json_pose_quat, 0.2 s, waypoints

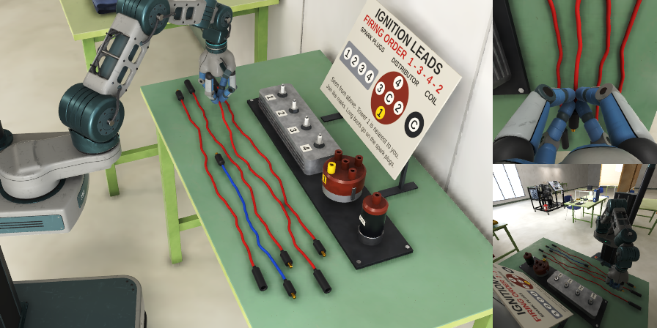R 523 387 54, 0 0 -100, -86 51 0, 6, tips 0 -12 158, 14 0 158, 0 13 158, -12 0 158. Base. Camera 476 -1246 1204, 6 75 -65, 100 -8 0
{"arm": {"position": [0.523, 0.387, 0.054], "rotation": [0.002, -0.494, 0.870, 0.000], "gripper": 0.006, "thumb": [0.000, -0.012, 0.158], "index": [0.014, 0.000, 0.158], "middle": [0.000, 0.013, 0.158], "ring": [-0.012, 0.000, 0.158]}, "base": [0.000, 0.000, 0.000]}

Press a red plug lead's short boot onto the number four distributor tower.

{"arm": {"position": [0.535, 0.362, 0.096], "rotation": [0.002, -0.404, 0.915, 0.000], "gripper": 0.000, "thumb": [0.000, 0.013, 0.141], "index": [-0.023, 0.000, 0.132], "middle": [0.000, -0.022, 0.132], "ring": [0.023, 0.000, 0.132]}}
